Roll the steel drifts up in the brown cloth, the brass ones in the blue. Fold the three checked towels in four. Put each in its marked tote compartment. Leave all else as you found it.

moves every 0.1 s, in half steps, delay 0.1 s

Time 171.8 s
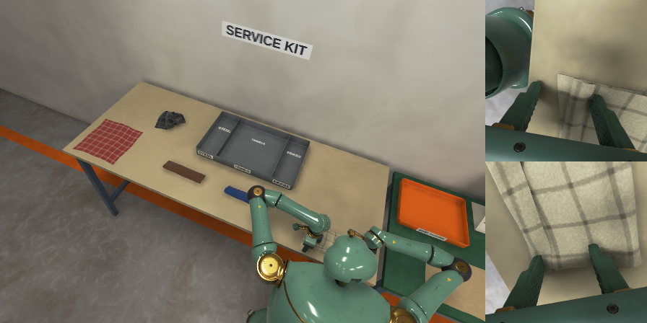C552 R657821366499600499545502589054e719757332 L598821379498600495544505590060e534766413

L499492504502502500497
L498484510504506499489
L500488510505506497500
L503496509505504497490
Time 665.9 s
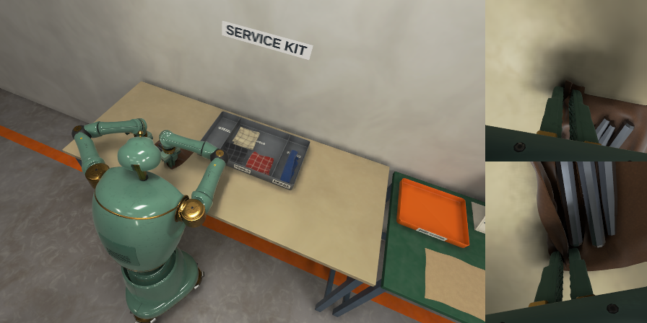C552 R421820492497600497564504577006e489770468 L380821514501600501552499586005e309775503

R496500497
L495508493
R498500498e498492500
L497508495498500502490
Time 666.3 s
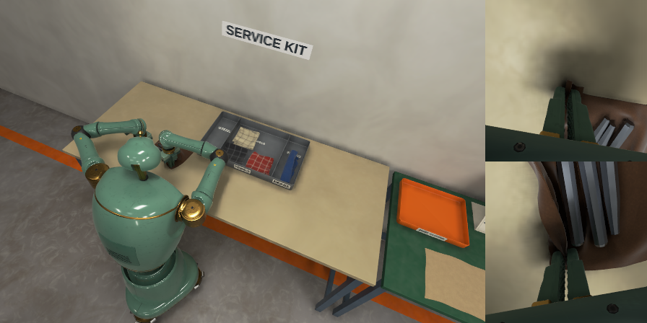C552 R420820492497600497564504577006e489770468 L380821513501600501552498586005e308775503

hold
hold
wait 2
R497496495 L497502495498504502500
R493492493502500498500 L497496495498506502500
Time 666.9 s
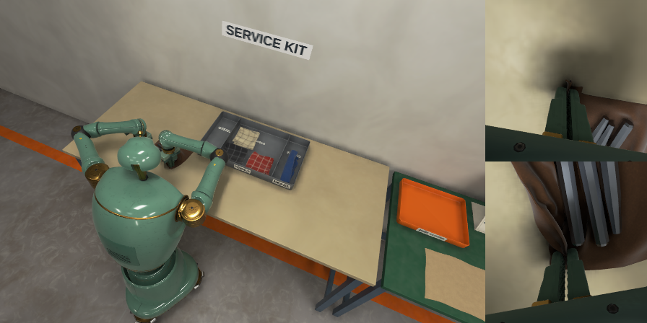C552 R420820491497600497564504577006e489769468 L380821513501600501552499586002e308775503

R493488491503500496500 L496490497498506500500
R494488489503500496500 L498484498500508500500
R494484487502500498500 L498480498500510500500
R492480485 L496476497500512500500
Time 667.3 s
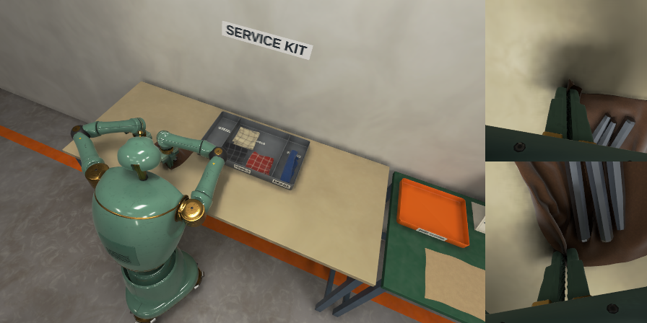C552 R419818490499600499564502577005e488766468 L379819513501600500556500583002e308774503

R492478485502500498500 L495474495500514500500
R492480487 L495476495500514500500
R495488491 L498484498
hold
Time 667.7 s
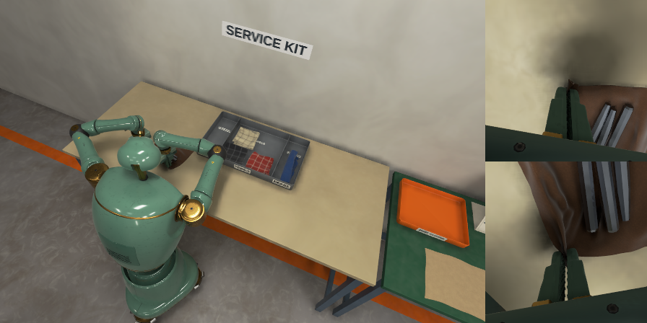C552 R417814487500600500564500577005e486762468 L378814512501600500564500577002e307772502

hold
hold
R499504492 L496502489495500505500
R497508483 L493504479491500509500
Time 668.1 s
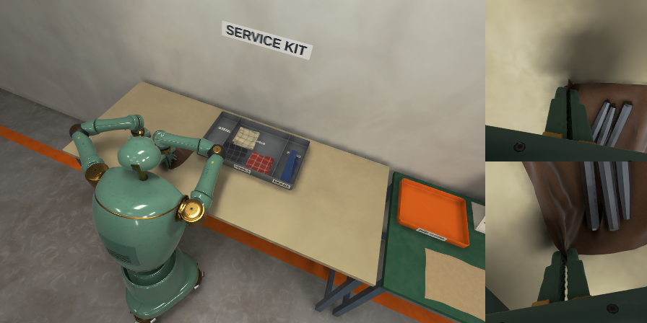C552 R417813486500600500564500577005e486762468 L378814512501600500564500577002e308771502

R497508481 L492506474491500509500
R497506481 L490506474491500509500
R497508483503500496500 L490508474489502508500
R497508483507500495500 L492508474488502510500
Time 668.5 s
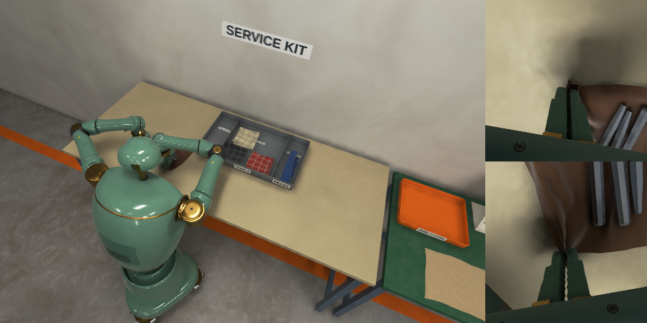C552 R416815483500600500564500577005e487762468 L377815508494600493564509576002e309770503

R497508483507500495500 L492508472488500510500
R499508484507500495500 L492506472489500508500
R498508486507500495500 L490508474489500508500
R498508486507500495500 L490508476491500509500
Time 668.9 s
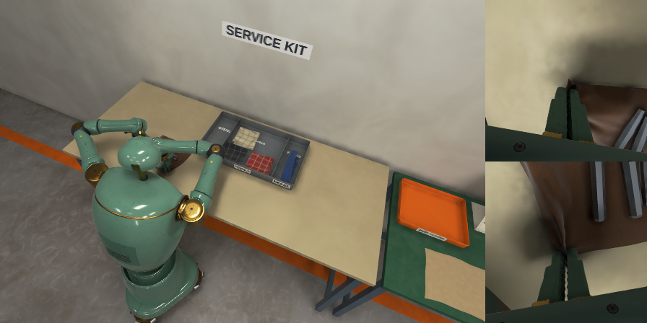C552 R416817480504600505564494576005e485761468 L375817502488598485563520575002e310770504

L495504483493500505500
hold
hold
hold
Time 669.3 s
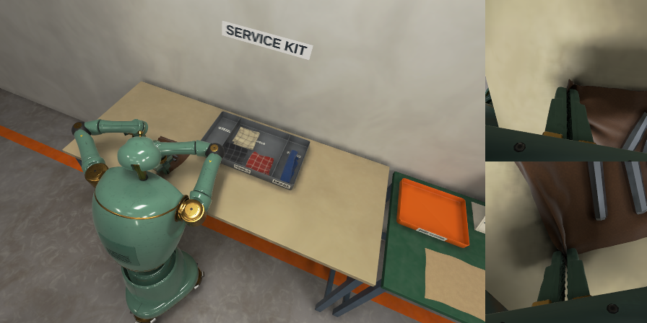C552 R416818478506599508564490576005e484760468 L374818499484597480562526574002e310770504

R503490507498496502500 L501488504504496499500
R508480515493492503500 L506478511507492497500
R509476520493490505500 L508474515507490495500
R509478520493492505500 L508474515507492495500
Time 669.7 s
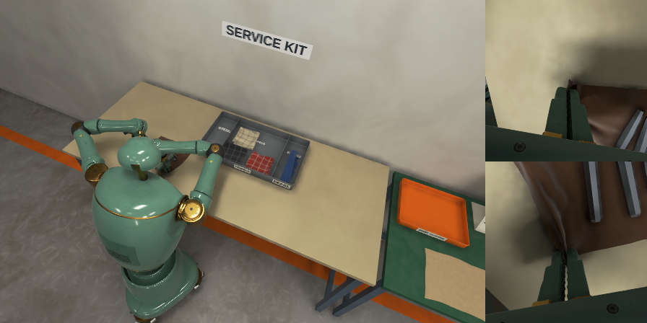C552 R417816480505600506562492578005e485760468 L374816500486597482561523576002e310768504

R509480520493492503500 L507474517507492495500
R509482518495492503500 L507474519505492497500
R511484518498492502500 L509474520503492496500
R511484520498492502500 L509474520505492497500
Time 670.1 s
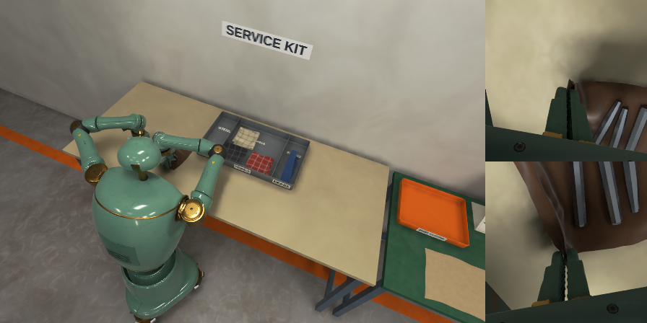C552 R419812484501600502557498582005e488761467 L376810504490598485556518581002e310766503

R509484518498492502500 L509472520504492499500
R509484518498494502500 L509474518504492499500
R510484516498494502500 L507482517504494499500
R510482516498494502500 L508488515502494498500
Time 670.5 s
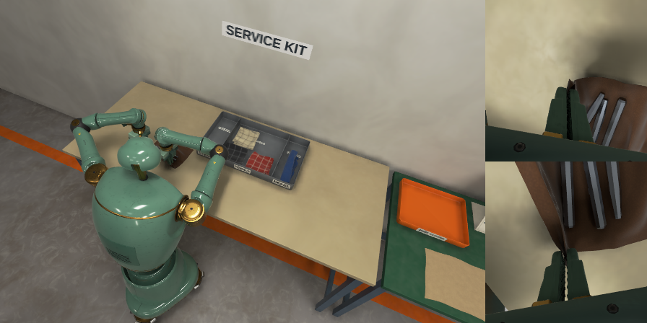C552 R421809489500600500552500585005e489761467 L378805509493599487552514584002e312762504

R508482513500494502500 L508490513502494498500
R508484513498494500500 L506490513502494500500
R508484513498494500500 L506490513502494500500
R506482513498494502500 L506490513502494498500
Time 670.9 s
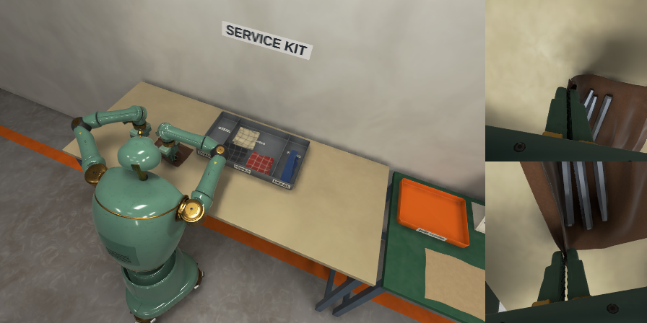C552 R423805492499600498548502588005e490760467 L380803512494599489548513587002e313761504

R508482513498496502500 L506490513502494498500
R506482513498496502500 L508490513502494498500
R506482513498494502500 L508490513
R508484511498494500500 L506490513502496498500
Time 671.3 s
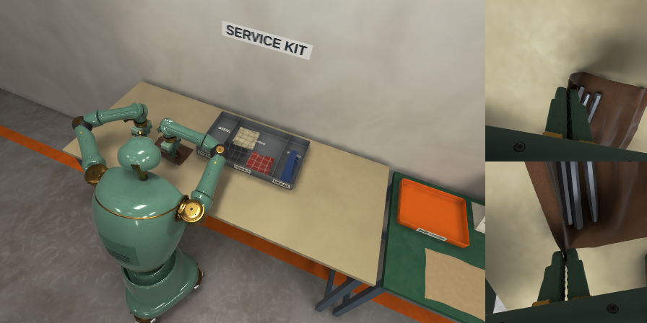C552 R425801495498600496545504589005e489759466 L381801515495599490544511589002e315760505

R507486509 L504490511
R505488509 L505490509
R505490507 L505490507
R505490507 L505490507
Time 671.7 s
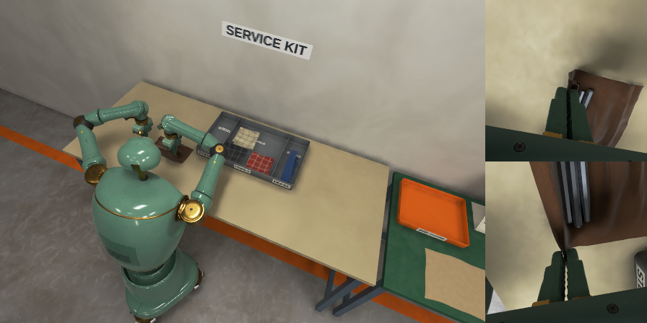C552 R426798498498600495542505591005e489757466 L383799518496599490543510590002e316759505

R505488507 L503490507
R505488507 L503490507
R505488509 L505488507
R503490507 L505488507
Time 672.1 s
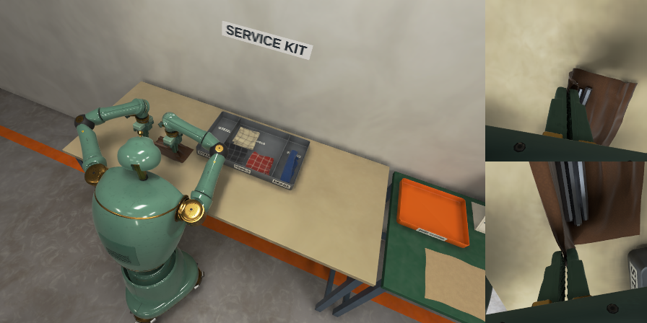C552 R427796500498600495542505590005e489756466 L384797520496599490543510590002e318758506

R502494502
hold
hold
hold
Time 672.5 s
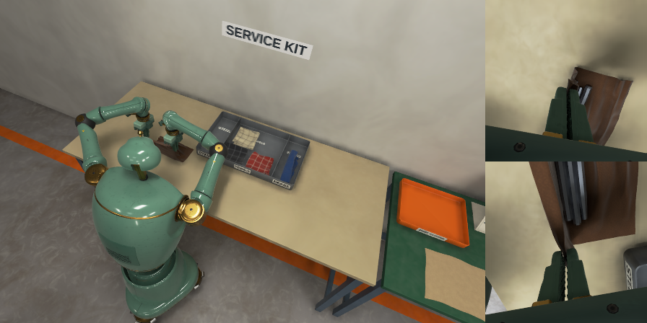C552 R428795501498600495542505590005e488756466 L384796521496599491543510590002e319757506

R494504487502500500500 L494504487500498502500
R488510474504500499500 L488510474498498502500
R485514469504500499500 L485512467
R485514469504500499500 L485514467498500502500
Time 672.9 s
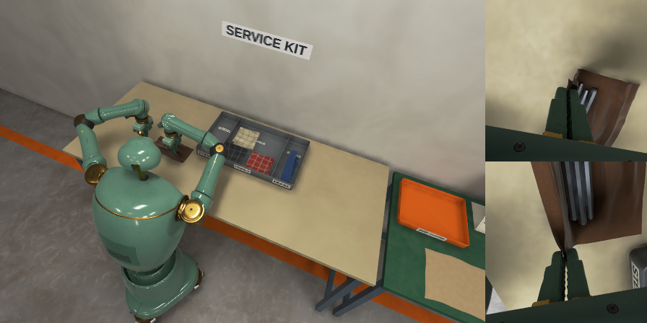C552 R426797497499600497542503591005e489756466 L383797517496599490542511590002e317758505

R485518469 L486518472496500501500
R487522470502500498500 L486522472496500501500
R486524472502500498500 L486524472
R486524472502500498500 L488524472498500502500
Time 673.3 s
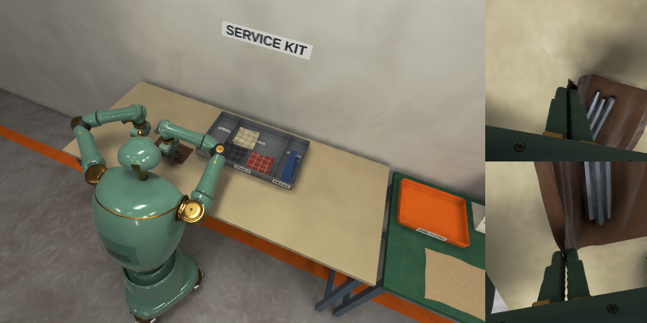C552 R423801491500600500542500591005e489757466 L380802511495599488542513590002e313760504

R486526472502500498500 L489524470496500501500
R488526472 L488526472496500501500
R488528476502500500500 L490530476496500501500
R491532480504500499500 L491534480496500501500
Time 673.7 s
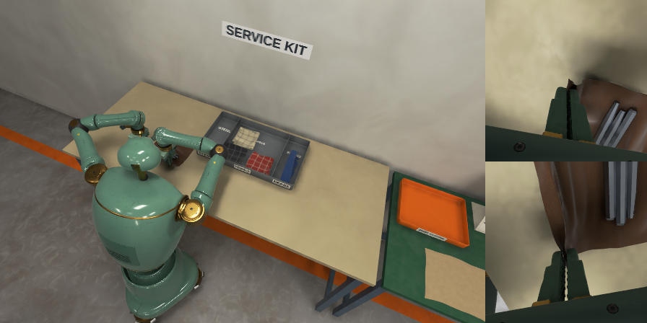C552 R420807485501600501542499591005e489760467 L377808505494599486542516589002e310763503

R493536483 L491536482496500501500
R492536485502500498500 L493538481496500501500
R492536485 L493538483495500503500
R493532483504500499509 L492534485495500503511
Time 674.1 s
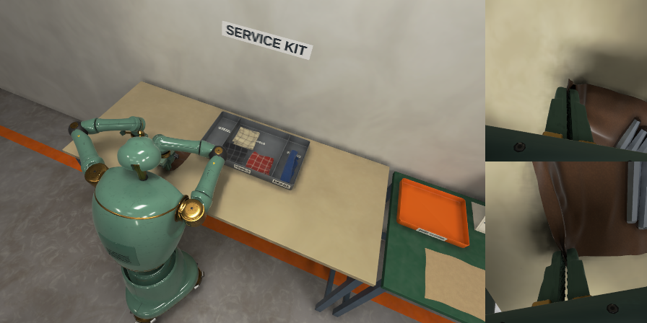C552 R418815482502600504543496590005e488764468 L375816501492598482542519589002e308767502

R494520489 L496520489
hold
hold
hold
hold
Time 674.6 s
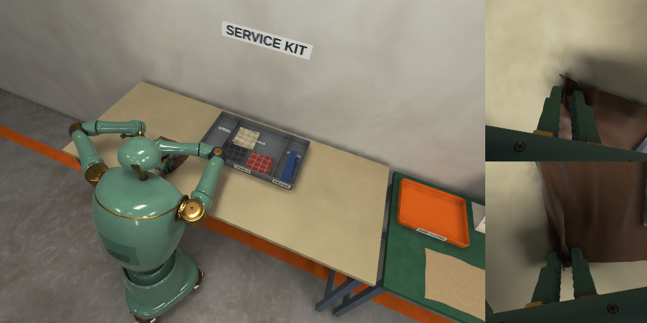C552 R417819480503600505543494590014e487767469 L375820500491598481542521588013e308770502

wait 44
R500500498500500500514 L500500500500500500513
hold
hold
hold
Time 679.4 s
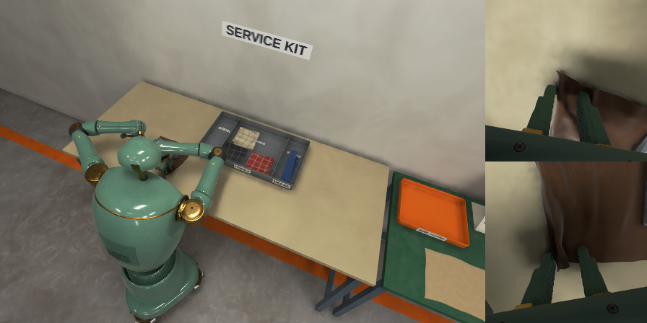C552 R417819480503600505543494590028e487767468 L375820500491598481542521588026e308770502

R500496500 L500496498
R502482502498500502500 L502482502504500499500
R503466505 L503466505507500497500
R505458505 L503458507507500497500
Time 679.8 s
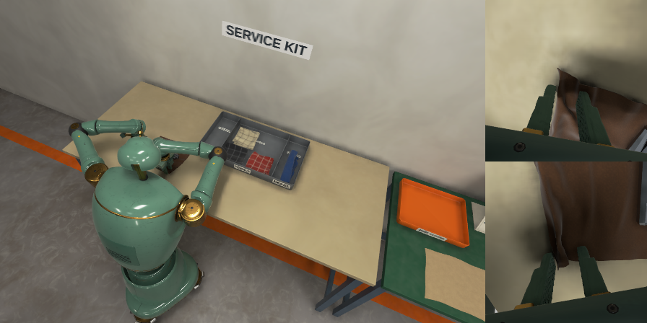C552 R418817481502600504543496590028e487766468 L375818500492598483542519589026e308769502

R506462511498500500500 L504462513507500497500
R519476535 L517476535507500497500
R533490562498500502500 L531490562507500497500
R543498574 L537496575509500497500
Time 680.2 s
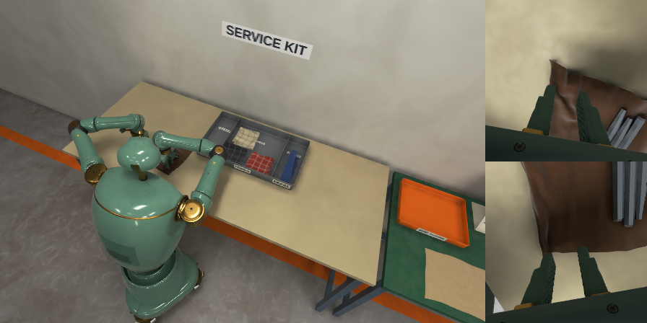C552 R421810486502600503542497590028e489762467 L378811506495599487542514590026e309765502

R543498574498500502500 L537498575509500495500e541516525
R539496573 L537498575509500495500e537514522
R539496573500500500500 L537498575509500495500e539508520
R541498573500498500500 L537496575511500496500e545510521
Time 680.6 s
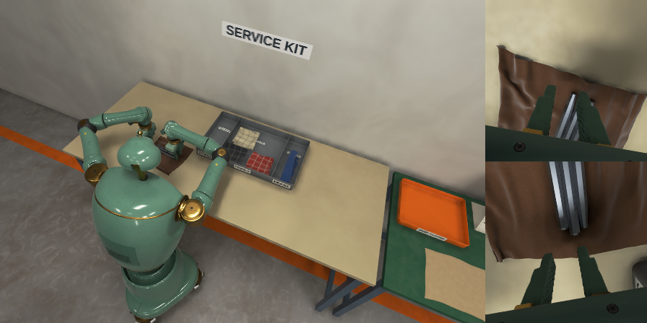C552 R430809503500600501543499590028e491766467 L386811523497600493542508590026e317767507

R541500571500500500500 L537498573511500496500e544512519
R533510560500500500500 L531510560
R525520548 L523522546504500499500
R522526542 L520528542504500499500
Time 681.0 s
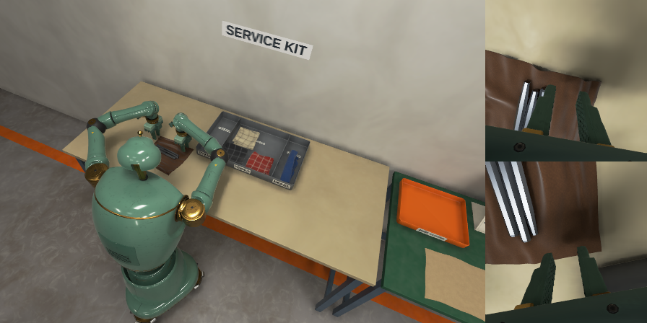C552 R438811517500600499542501591028e489769468 L393812537499600497542503591026e327769511

R522526538 L520526538504500499500
R513514522 L513516522
R503504507
L500498498502500498500
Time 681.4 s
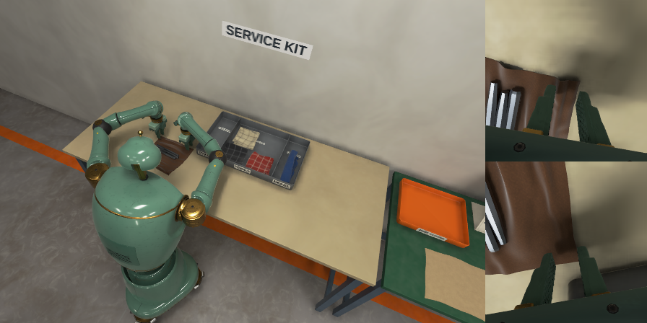C552 R442815524500600500542500591028e487774469 L397816544500600499542501591026e332773513

hold
L500502500
R502506500 L500508500
R502514500 L502512500
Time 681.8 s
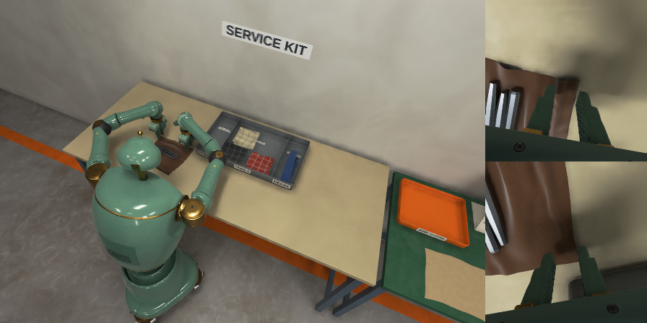C552 R442815524500600500542500591028e487774469 L397817544500600500542500591026e332773513

R502518500 L504516503
R502516500 L503516505
R500512500 L502512502
R498508498 L500508498
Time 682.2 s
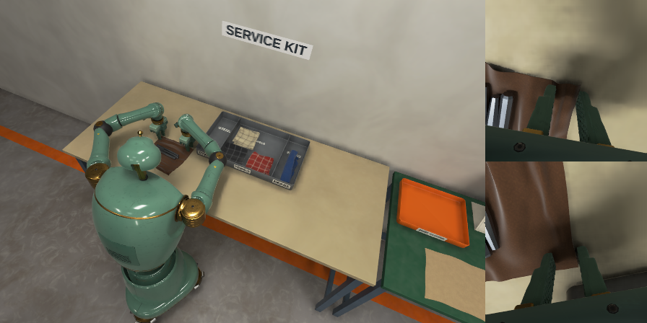C552 R443819524500600500542500591028e487776469 L397820545500600500542500591026e332775513

R498506498 L500508498
R500506500500500500495 L500508500500500500495
R502504500
R502500502500500500495 L500504500500500500494
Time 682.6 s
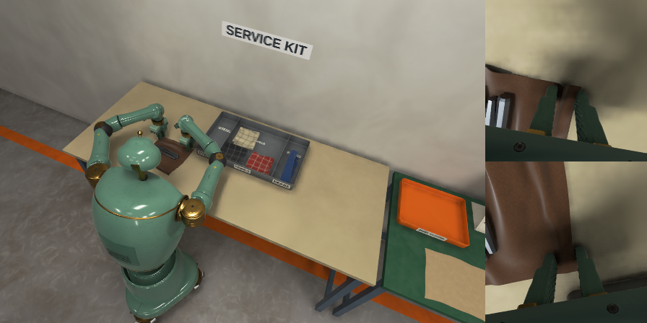C552 R442821524500600500542500591023e487778469 L397822545501600500542500591021e333777513

L500504502
R501500504500500500494 L502504502500500500496
L502504502
R502500502500500500496 L502504502500500500496
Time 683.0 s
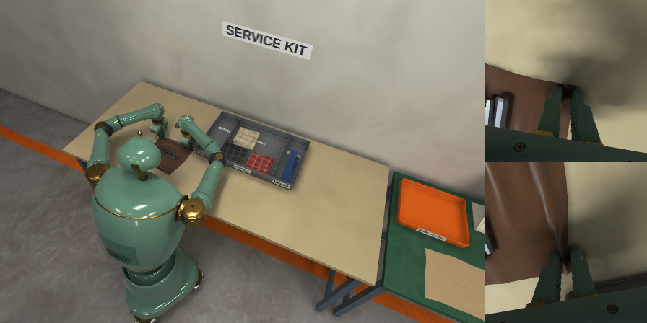C552 R443821525500600500542500591014e487778469 L398822545501600500542500591013e333777514

R502500502 L502504502
R501500504500500500497 L502504502500500500497
R501500504 L502504502
L499504504
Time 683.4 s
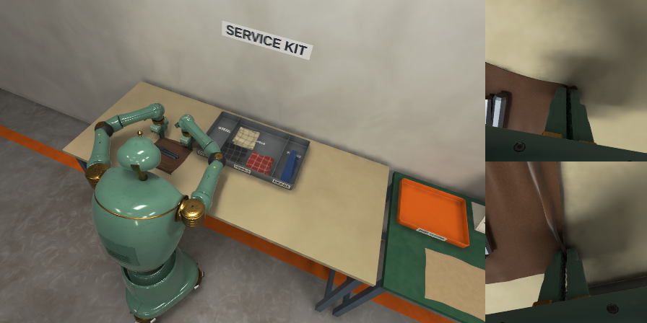C552 R443821525500600500542500591005e486778469 L398822546501600500542500591003e333777514

R504500503 L499504504
R503500505
L500504502
hold
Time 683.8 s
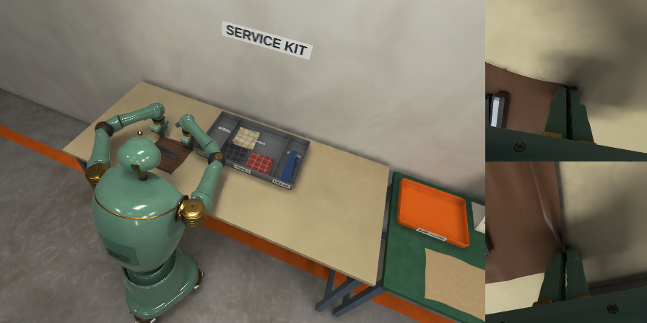C552 R443821526500600500542500591005e486778469 L398822546501600500542500591003e334777514

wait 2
R499492496 L498494498
R497482493 L497484493
R497476491 L495476491
R498476489 L495474491
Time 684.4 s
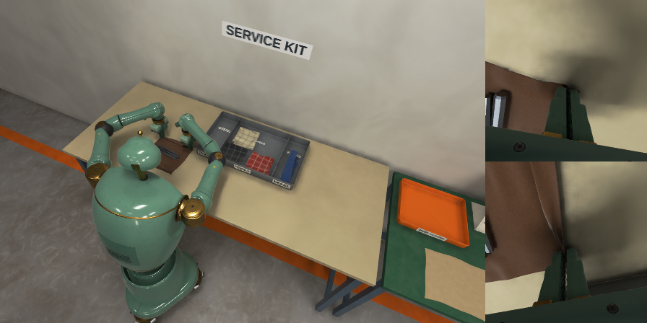C552 R443819526500600500542500591005e486777469 L398820546501600499542500591003e333776514

R496476487502500498500 L496476489502500500500
R494474485504500499500 L492478487
R493474483504500499500 L490476484502500498500
R493472481505500497500 L493476483502500498500
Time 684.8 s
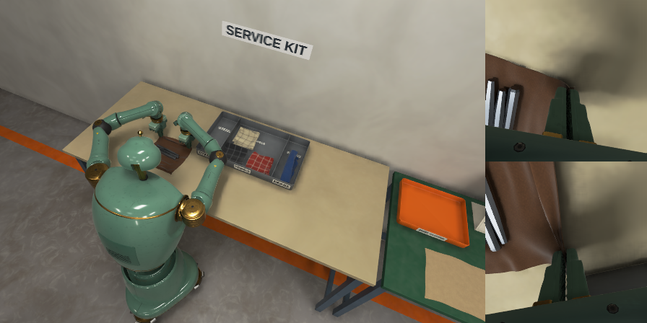C552 R442814523500600502542498591005e488773469 L397815544501600501542499591003e332773513

R493474481 L492476485502500498500
R491474480502500498500 L492476485504500501500
R490478476505500497500 L491482480504500501500
R488484472505500497500 L488486476504500499500
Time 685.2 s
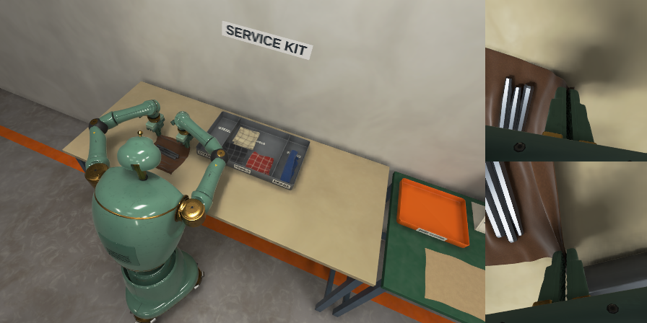C552 R440808519502600505542495591005e489769468 L395810540502600503542496591003e328770512

R489486470505500497500 L488488474
R487486470504500499500 L488488474502500498500
R487484470506500499500 L488488474504500499500
R487486470507500497500 L488490474505500497500
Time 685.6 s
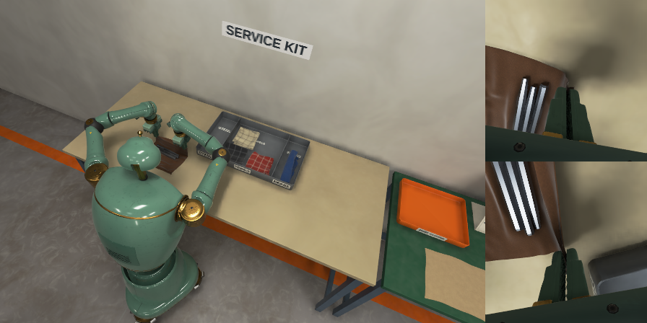C552 R437805513504600509542490590005e492766467 L393808535503600506542494591003e324768510

R488498472505500497500 L488498476505500497500
R490508474505500497500 L490506476504500499500
R490514474507500497500 L489512478504500499500
R490514474507500497500 L489512478504500499500
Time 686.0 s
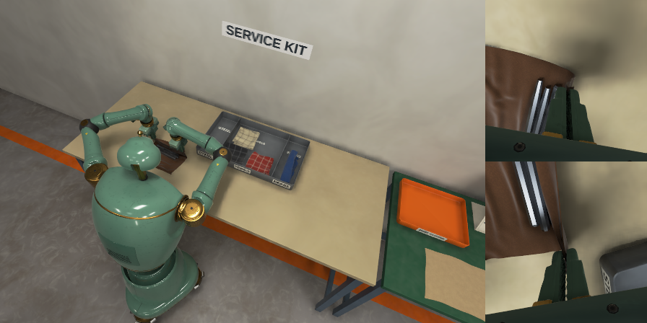C552 R435805507506599513542485590005e493763466 L390807530505599510542489590003e319768508

R488514474507500497500 L490510476507500497500
R490514474507500497500 L489512478507500497500
R491516478505500497500 L491514482504500499500
R495520483505500497500 L494516487504500499500
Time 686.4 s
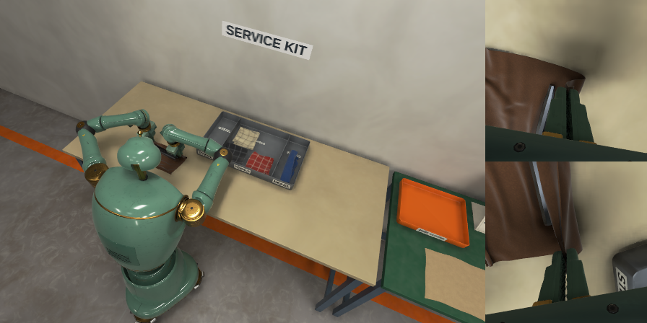C552 R432808502508598519541479589005e494764466 L388810525507599514542484590003e314770506

R496520487505500497500 L496516489507500497500
R496520487505500497500 L496516489507500497500
R494520485507500497500 L494516489506500499500
R494520487 L494518489504502499500
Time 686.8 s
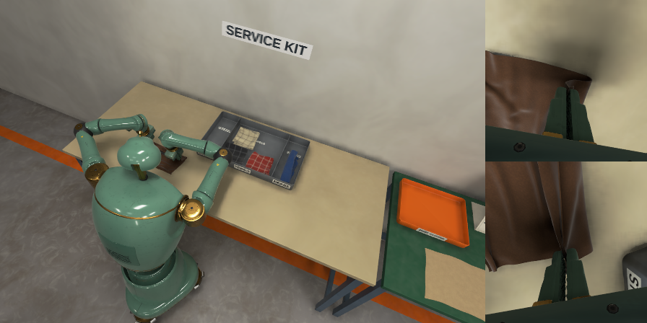C552 R431812499511597523541475588005e493766466 L387814523509598518541480589003e311772504

R497518491502500498500 L495516491502500498500
R499514496502500498500 L497514495502500498500
R499514496502500498500 L499514496502500498500
R501512496502500498500 L499514496
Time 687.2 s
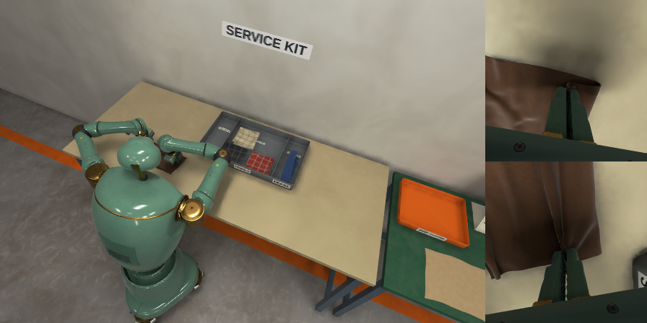C552 R430817497512596525541472587005e493768466 L386817521510597520541477588003e309775503

R501508496 L498508498502500500500
hold
hold
hold
